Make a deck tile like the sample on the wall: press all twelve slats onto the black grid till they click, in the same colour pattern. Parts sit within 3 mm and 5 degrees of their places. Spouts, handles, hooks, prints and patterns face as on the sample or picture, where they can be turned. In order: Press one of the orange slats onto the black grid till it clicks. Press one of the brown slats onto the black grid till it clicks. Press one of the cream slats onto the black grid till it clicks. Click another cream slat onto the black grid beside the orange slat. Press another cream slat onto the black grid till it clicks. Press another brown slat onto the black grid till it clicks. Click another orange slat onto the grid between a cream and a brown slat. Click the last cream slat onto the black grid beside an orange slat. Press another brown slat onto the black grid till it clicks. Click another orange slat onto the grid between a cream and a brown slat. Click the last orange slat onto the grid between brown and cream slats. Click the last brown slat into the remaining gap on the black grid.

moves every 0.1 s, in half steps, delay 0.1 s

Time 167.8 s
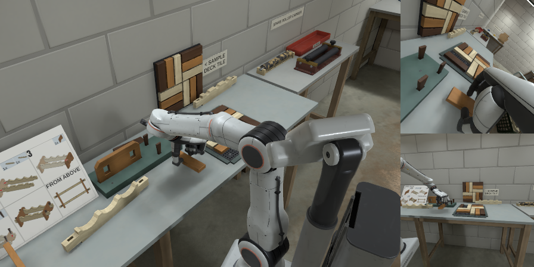C538 R488717498499600500564501576022t523534656i525591657m509564591r486560581l469559573e538625398

R524454593
R523468595504502501500
R524482601504502501500m500500499r500501499l501500499
R525506599504502501500
R525526597504502501500
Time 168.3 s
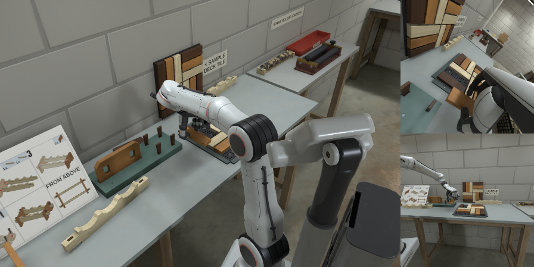C538 R495708525498600500566501575022t524535656i526591657m509564590r486561580l469559573e532629412

R523538595506504501500
R522540590
R521538584506502501500
R520532573
R515526558504502501500
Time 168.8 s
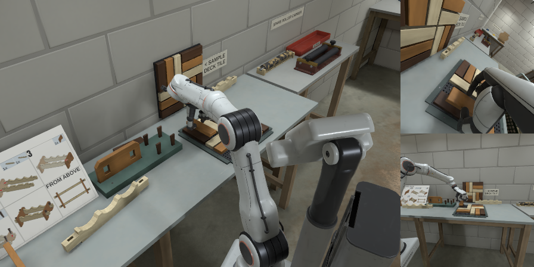C538 R501718548497600502568501573022t524535656i526591657m509564589r486561580l469559572e528636427

R510518543
R504508521
R501502504504500501500
hold
hold
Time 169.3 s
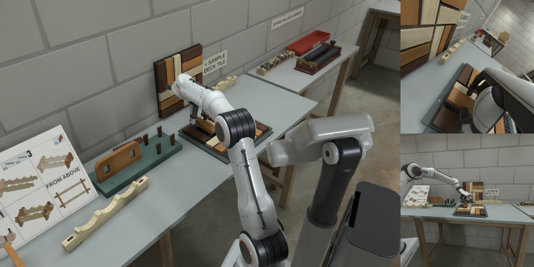C538 R503722558497600503569500573022t523535656i526591657m509564589r486561580l469559572e527640435

R498496498t501514496i501486493
hold
hold
hold
hold
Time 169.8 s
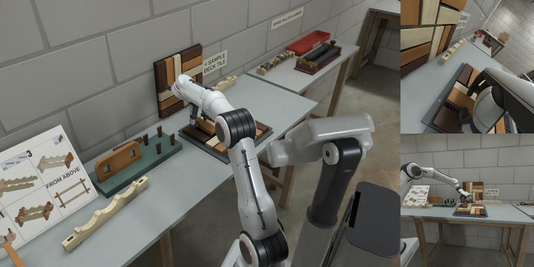C538 R503722558497600504569500573022t523534656i524591657m509564589r486561580l469559572e527640435

hold
R501496496
hold
R501496496
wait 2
R501506496
R501516496500502500500
R501522496
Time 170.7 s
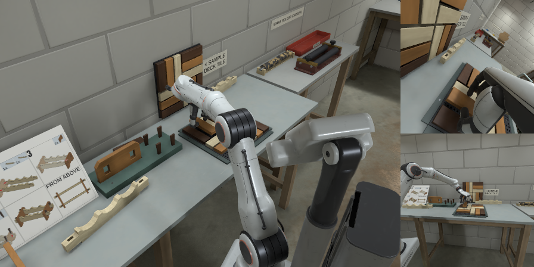C538 R503724558497600504569500572022t523534656i524591657m509564589r486561580l469559572e526640435

R500520498
R502516498
R502512498
R500508498
hold
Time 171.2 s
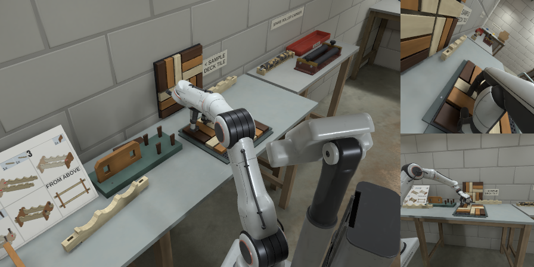C538 R503728558497600504569500572022t523534656i524591657m509564589r486561580l469559572e526641436

hold
R501498496t500507498i501493497
Rt499500500i500499500
Rt500499500i500501500
Rt500498500i500502500
Rt500497500i500503500
R500496498t500496500i500503500
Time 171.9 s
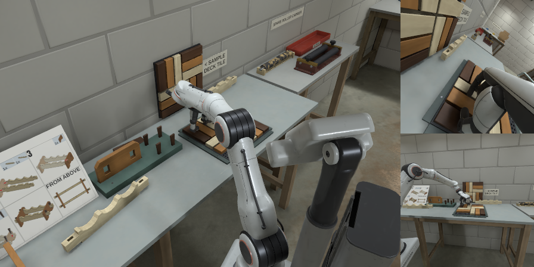C538 R503728557497600503569500572024t523533656i524592657m509564589r486561580l469559572e526641436

R500490498t499494500i499504500
R502486498t501507499i500496500m500498516r500496514l501496512
R503488496t501512499
R506496493498500498500t502513499i501494500
R506498491t500504499
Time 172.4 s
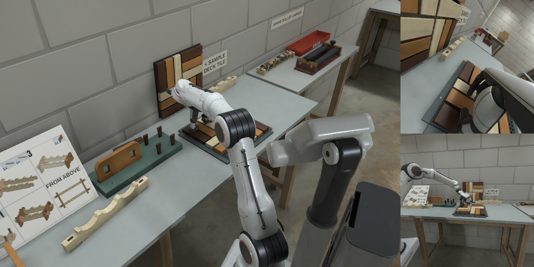C538 R503727557497600503569500572016t524539655i524591657m509562604r486557592l470555583e526641435

R506498491498498498500t500501500
R506498491498498498500
R506498491498500498500t500503500
R504498491498500498500t500500499i500498499
R504500491t501503498i501495498m500500498r500500498l501501498
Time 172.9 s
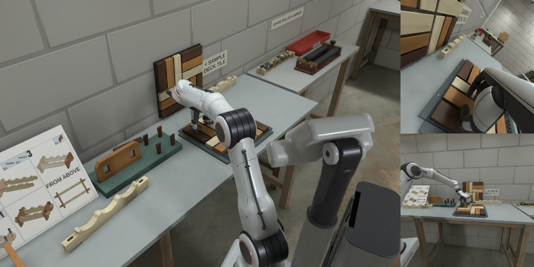C538 R505727555499600502569499573012t524543655i525589657m509562605r486557594l470555584e527640434

R503506495498500500500t501500500i500499499m500500501r499500500l501500500
R503512496t500502500i499501500m500500501r500500501l500500501
R500518498i499503501r500500501
R500520498t500501500
R500526498t500501501
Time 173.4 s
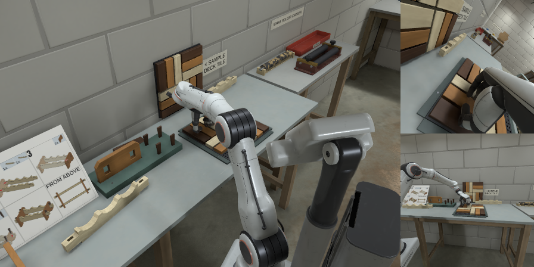C538 R505729554500600501569499573009t524544654i525587655m509562605r486557594l469555585e527640435

R500530498
Rt500500501i499503502
R500530498t500503500i500500501m500500498r500500498l501500499
Rt500506499i500497500m500499495r500500496l501501496
Rt501509498i501493499r500500496
R500526498t501512498i501491498m500500495r500500496l501501496
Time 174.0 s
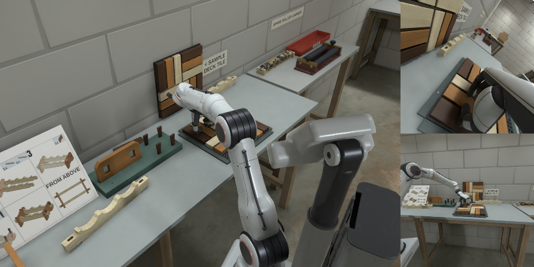C538 R505730554499600502569499573008t524545652i525587653m509561602r486557591l470556582e527640434

R503506496t502510498m500500495r500500496l501501496
R499482496t501504501i500497501m500500495r500501496
R491460494t500498502i500502503m500500496r500501496l500501497
R481444492500498500500t499489504i498510504m499501509r500500507l500499507
R466436487502496500500t499485503i498514503
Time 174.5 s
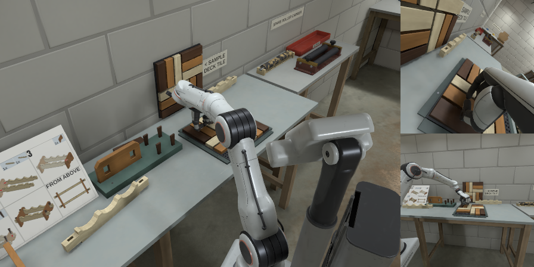C538 R504725554500600501569500573000t525553652i526581654m509561595r486558585l470557577e526639433

R451432482502494502500t498482504i497517502
R436426475504492503500t497482508i497516508
R428426473504490503500t495485515i497517518
R421438469501490504500t498487518i498515520
R413450468501492504500t501491513
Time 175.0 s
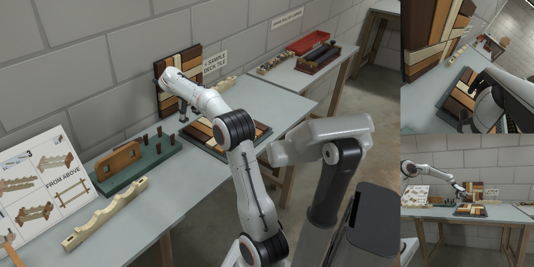C538 R490707549498600503564499577034t522529663i522606666m508562605r486557594l470556585e524637428

R405464466503492505500
R401478463503490505500t500499502
R401490463503490505500t502499501
R401498463503492505500t502497501
R399500465503492505500t499498501
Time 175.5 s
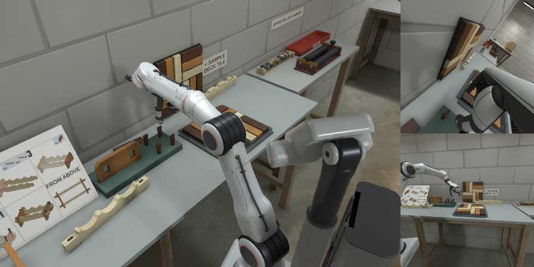C538 R463699540494600506557499582047t522520676i521615678m508562605r486557594l470556585e517638426

R401504463503490505500t498499500
R401516463503490507500
R407528465501490506500
R413542468501490506500
R418554471503492507500
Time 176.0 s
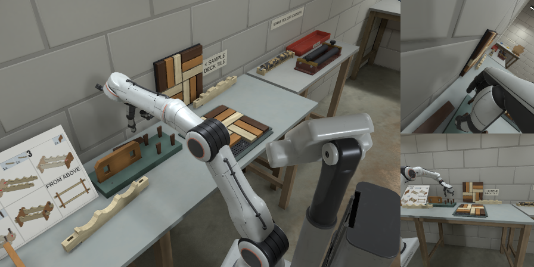C538 R435702530490599508550498586049t522518677i521615678m508562605r486557594l470556585e506644425

R431560476503492505500
R443558478503492505500
R457548483501494504500
R472534488501496504500
R487516495
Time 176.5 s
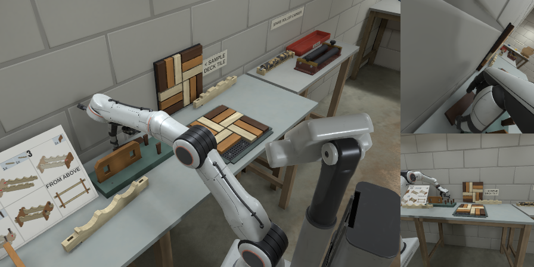C538 R416719524486599509544498590049t522518677i521615678m508562605r486557594l470556585e497649424

hold
hold
R502498498
hold
hold
hold
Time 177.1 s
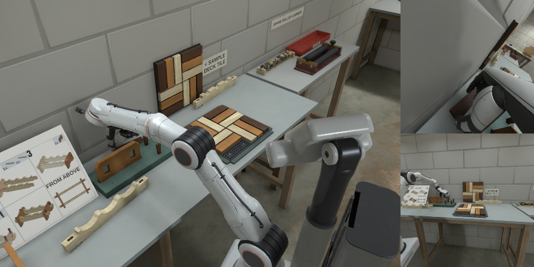C538 R414720523485599509543498590049t522518677i521615678m508562605r486557594l470556585e497649424

hold
hold
R502500500
hold
R502498500
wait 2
R494508501
R485518501500498500500
R485526501
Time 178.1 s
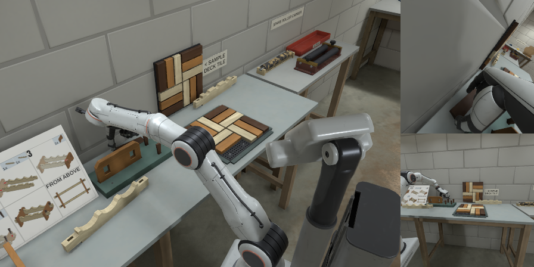C538 R414721524485598509543498590049t522518677i521615678m508562605r486557594l470556585e496650425

R492524500
R498520500
R502516500
R509508506500498500500
R518500512498498498500
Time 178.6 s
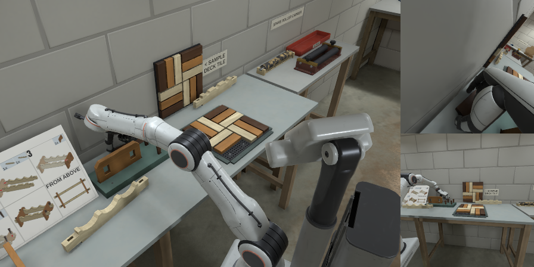C538 R412728524486599509542498591049t522518677i521615678m508562605r486557594l470556585e494653426

R521496517496498491500
R524498523495498487500
R534500532496496491500
R546498536498496498500
R551496539498496498500
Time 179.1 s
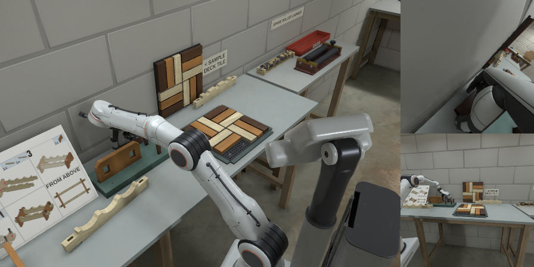C538 R418728530493600505540498592050t522518677i521615678m508562605r486557594l470556585e494655430

R549498541499494496500
R541500537496494491500
R536498532495496487500
R545498538498496491500
R554498544500496498500
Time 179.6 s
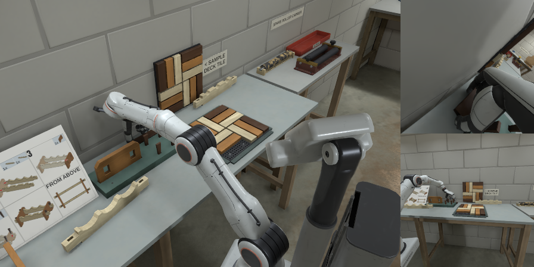C538 R430728540499600501536499593050t522518677i521615678m508562605r486557594l470556585e498656435

R560496547502496500500
R558496547502494500500
R551498539500494500500
R543498531500496500500
R532498523502498500500
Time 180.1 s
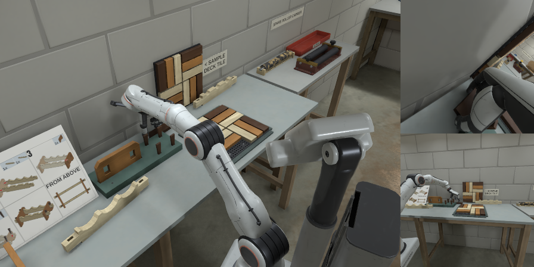C538 R446728553500600500530499595050t522518677i521615678m508562605r486557594l470556585e506654440

R525494517
R513474509502498500500
R504450503
R500426498
R502414498
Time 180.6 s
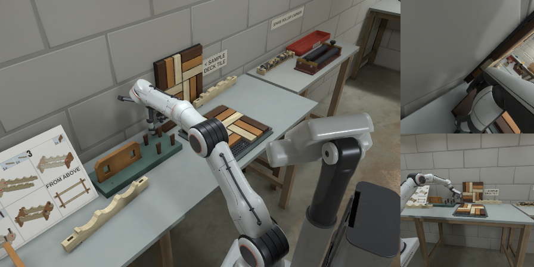C538 R450722557500600502529499596050t522518677i521615678m508562605r486557594l470556585e508653440

R506422499500488498500
R512444500498476498500
R520462502496468497500
R526476503498464498500
R528496502501464496500
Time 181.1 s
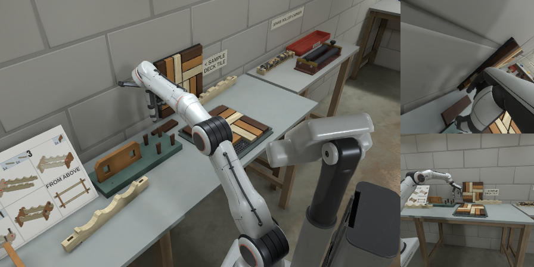C538 R453705557502600501513499599050t522518677i521615678m508562605r486557594l470556585e511650439

R526510501500464498500
R520522500500464498500
R512528500500464498500
R509530498500464498500
R507532497500464498500t500502500i500497498
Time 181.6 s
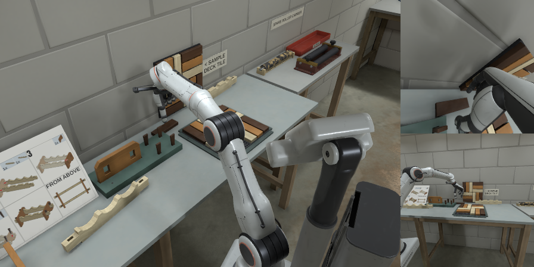C538 R459709558506600502475499597050t522518677i521615678m508562605r486557594l470556585e520644436

R507534497500464498500t500506494i500491487
R503534496500464498500t500511485i501489481
R503534496502462498500t500509483i500497491
R502532498502464498500t500503491i501499493
R503532496502464498500t501502495i500501502
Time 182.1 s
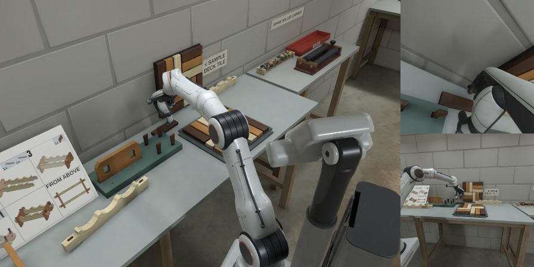C538 R460718558509599506445500584033t522529663i522604662m508562605r486557594l470556585e522644438

R501532496502466498500t501502496i501497494
R500518498500480500500t500501497i500499498
R500506498
R500498498500500502500t500499501
hold
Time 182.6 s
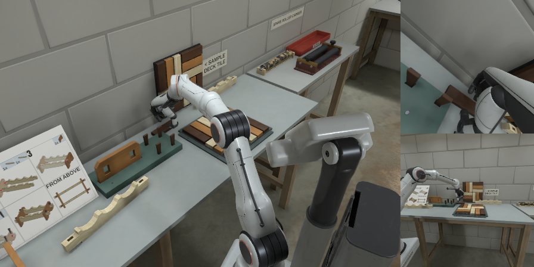C538 R460724559509599509427500569031t522531657i523603659m508562605r486557594l470556585e524645440

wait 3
R501498496
hold
R501496496
hold
hold
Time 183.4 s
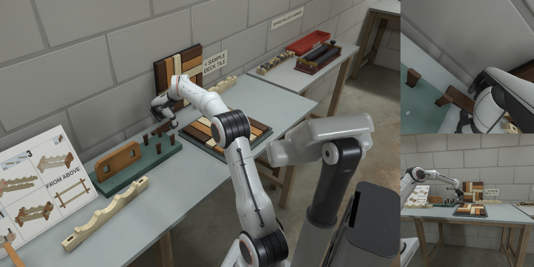C538 R460724558508599509428500569031t523530658i523603659m508562605r486557594l470556585e524645440

hold
R493510503500496500500
R488522510500490500500
R488526510500490500500
R493524505500494500500
R498518502502496500500
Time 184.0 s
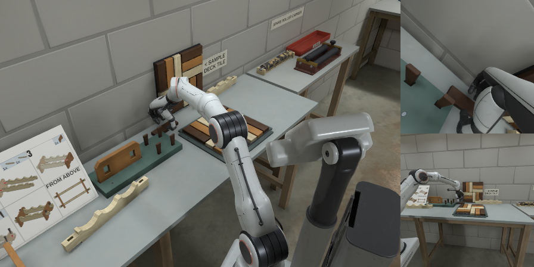C538 R457729560508599509424501564031t523530658i523602659m508562605r486557594l470556585e522649444

R500516500t501503496i501498497
R500510498t501509496i501493497
R500504498t501512497i501490498
Ri501494500
Rt499494502i500499500
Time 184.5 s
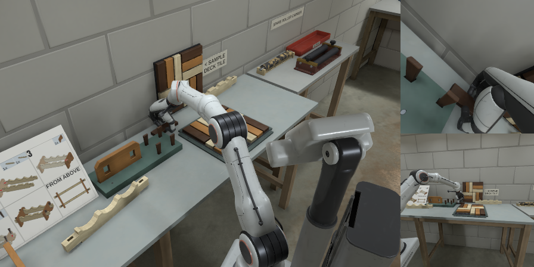C538 R457732561508599510423500564020t524538655i524596657m508562605r486557594l470556585e522649444

Rt500497501i501496498m500500498r500500499l500500498
Rm500500496r500500497l500500497
Rt501504497i501493498r500500496l500500496
R500498498m500500497r500501496
Rt500505498m500500498
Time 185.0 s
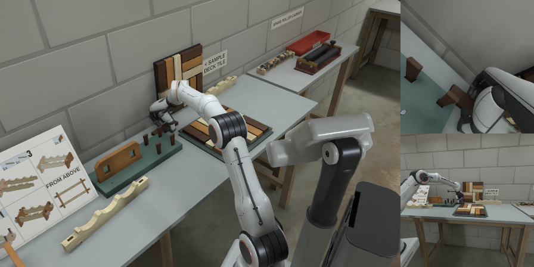C538 R457732561508599510423500564021t524535655i525593656m508562602r486557590l470556581e522649444

Rl501500499
Rm500500499
Rr500500499
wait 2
R500476498
R500452498
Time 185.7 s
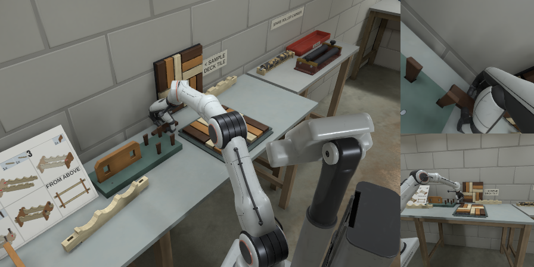C538 R457732561508599509423500564021t523535655i524592656m509562600r486558588l470556580e522649444

R500426498
R500414498498502502500
R502404498
R509402496
R525404487500502500500
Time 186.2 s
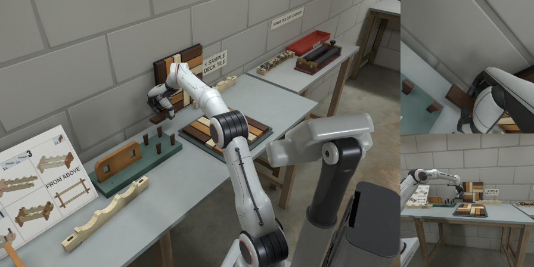C538 R458707560507599509424500565021t523535655i524593656m509562600r486558588l470556580e523647443

R546416477
R568440467
R582466458498502502500
R592486451
R596494450
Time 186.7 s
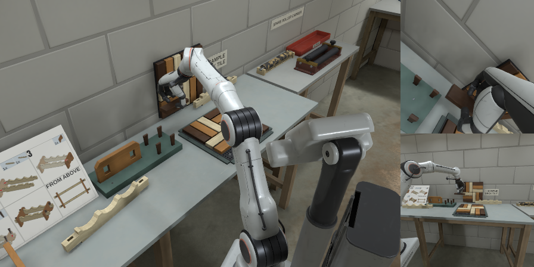C538 R476694551506599509425499566021t523535655i524593656m509562599r486558588l470556580e533636430

R596502452
R593506454496502499500
R591512453
R591520453496502499500
R587532455
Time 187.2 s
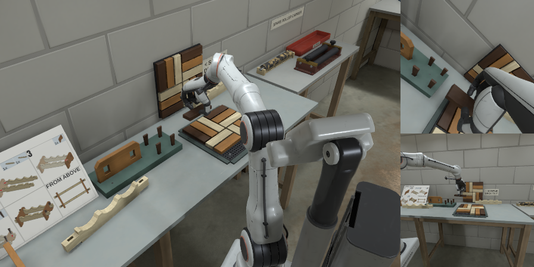C538 R502697539505600508426499567021t523535655i524593656m509562599r486558588l470556580e543628414

R585542456
R582552458496502499500
R579556461
R576558460498502500500
R574556460
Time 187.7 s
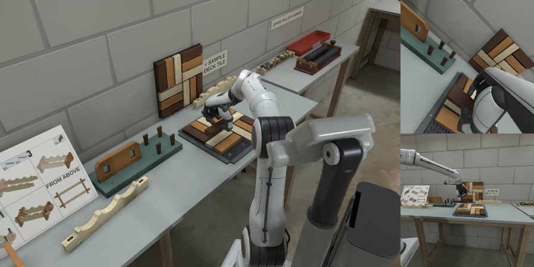C538 R522709529505600507426499568021t523535655i524593656m509562599r486558588l470556580e547626405

R568550465
R559544471498502500500
R546534477
R532524482
R517514489
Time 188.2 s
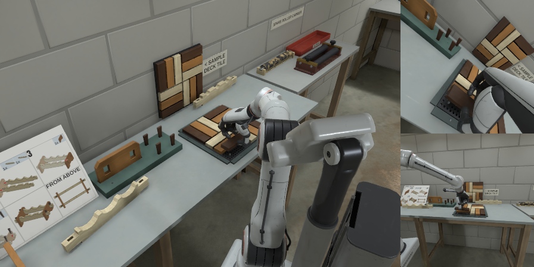C538 R539722520504600507427499569021t523535655i524593656m509562599r486558588l470556580e549625401

hold
hold
R498498500498500498500
hold
hold
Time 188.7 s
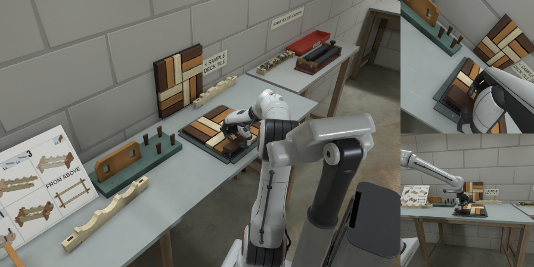C538 R539723520505600505427500569021t523535655i524593656m509562599r486558588l470556580e549625401

R500498498
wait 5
R500500500
hold
hold
R498498500
hold
hold
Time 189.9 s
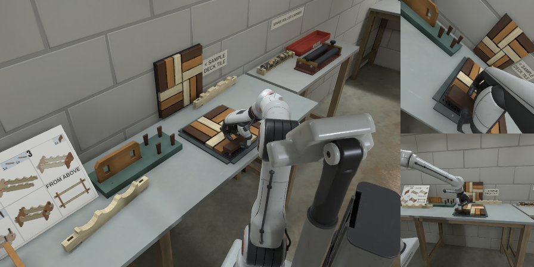C538 R539723520506600505427500569021t523535655i524593656m509562599r486558588l470556580e549625401

R500508498502500498500
R500516498505502497500
R498520498507502497500
R498518498505502497500
R500516498502502498500
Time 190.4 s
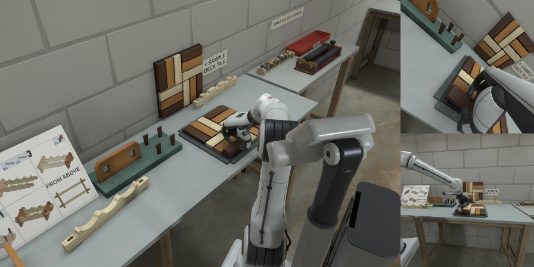C538 R539727520507599509428499569021t523535655i524593656m509562599r486558588l470556580e549625401

R500512500
hold
R498502500
hold
hold
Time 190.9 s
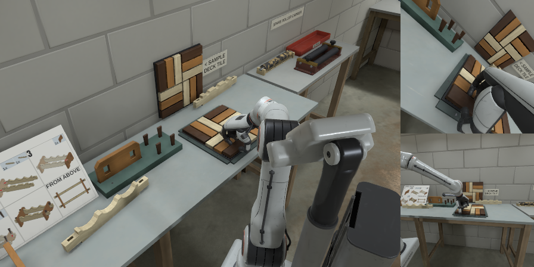C538 R539729520508599509429499570021t523535655i524592656m509562599r486558588l470556580e549625401

R500500498t501503499
R500498498t500501500i500499500
Rt500499500i500501500
Rt500499500
Rt500497500i500503500
R498498500t499497500
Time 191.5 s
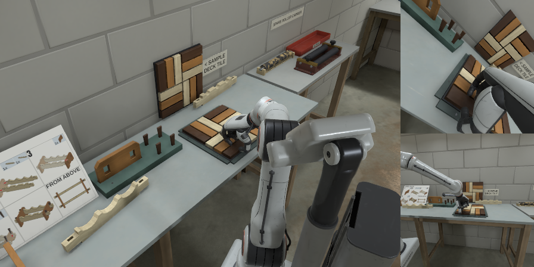C538 R539729520508599509428499570022t524534655i524593656m509562599r486558588l470556580e549625401

R498492500i499503500
R500486500t501507499i500498500m500500506r500499506l500499505
R502488500498500502500t501509499i500495500
R504496501495498505500
R505500503495498505500i500495500
